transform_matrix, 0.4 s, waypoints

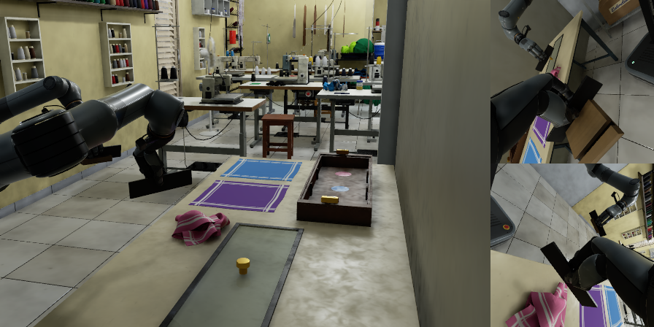R 496 -198 156, 29 5 -96, -17 99 0, 0, tips 17 37 124, 24 54 125, 6 53 125, -13 48 121. L 496 240 147, 28 -4 -96, 16 99 0, 3, tips 17 -40 122, 25 -64 125, 6 -55 125, -13 -54 121. Base. Camera -43 -1229 501, 61 75 -26, 78 -63 -1
right matrix: -0.941 -0.172 0.291 0.496 -0.166 0.985 0.046 -0.198 -0.294 -0.004 -0.956 0.156; gripper: 0.000; thumb: 0.017 0.037 0.124; index: 0.024 0.054 0.125; middle: 0.006 0.053 0.125; ring: -0.013 0.048 0.121
left matrix: -0.946 0.164 0.280 0.496 0.159 0.986 -0.042 0.240 -0.283 0.005 -0.959 0.147; gripper: 0.003; thumb: 0.017 -0.040 0.122; index: 0.025 -0.064 0.125; middle: 0.006 -0.055 0.125; ring: -0.013 -0.054 0.121
base: 0.000 0.000 0.000

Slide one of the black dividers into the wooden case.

right matrix: -0.941 -0.172 0.292 0.496 -0.166 0.985 0.047 -0.198 -0.295 -0.005 -0.955 0.156; thumb: 0.020 0.070 0.107; index: 0.022 0.029 0.112; middle: 0.006 0.049 0.123; ring: -0.012 0.040 0.117
left matrix: -0.946 0.164 0.281 0.496 0.159 0.986 -0.040 0.239 -0.284 0.007 -0.959 0.148; gripper: 0.000; thumb: 0.022 -0.070 0.107; index: 0.023 -0.042 0.116; middle: 0.006 -0.043 0.119; ring: -0.013 -0.048 0.118
base: 0.000 0.000 0.210
